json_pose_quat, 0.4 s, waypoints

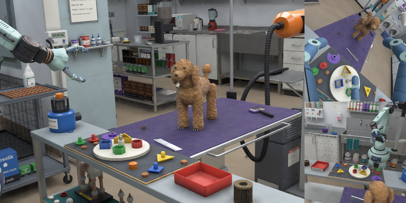R 415 41 362, 81 45 -38, 53 -84 13, 119, tips 0 -68 146, 58 34 147, -58 34 147. Base. Camera 40 -1560 597, 39 89 -24, 91 -41 -5
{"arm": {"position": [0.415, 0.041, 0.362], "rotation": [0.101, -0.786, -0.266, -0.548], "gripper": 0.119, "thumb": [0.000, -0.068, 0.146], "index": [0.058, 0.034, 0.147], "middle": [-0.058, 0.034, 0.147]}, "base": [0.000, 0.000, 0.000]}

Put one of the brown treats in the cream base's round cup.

{"arm": {"position": [0.422, 0.029, 0.251], "rotation": [0.018, -0.818, -0.374, -0.437], "gripper": 0.088, "thumb": [0.000, -0.057, 0.147], "index": [0.042, 0.024, 0.147], "middle": [-0.042, 0.024, 0.147]}}
